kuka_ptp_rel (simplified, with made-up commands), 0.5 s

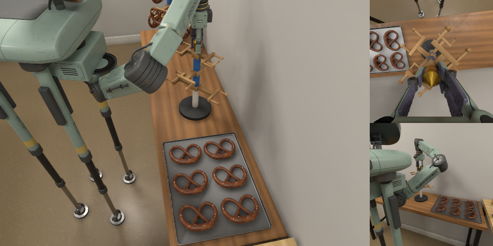R joints 43 124 -57 99 -49 111 -118, 575 131 341, 1 0 -100, -21 98 0, 31. Torso joints 604. Base. Camera 636 -739 871, -8 66 -74, 99 12 0

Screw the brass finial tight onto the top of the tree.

PTP_REL {A1 -0.12, A2 0.19, A3 -0.34, A4 -0.32, A5 0.21, A6 0.06, A7 61.87}
GRIP(21.4)
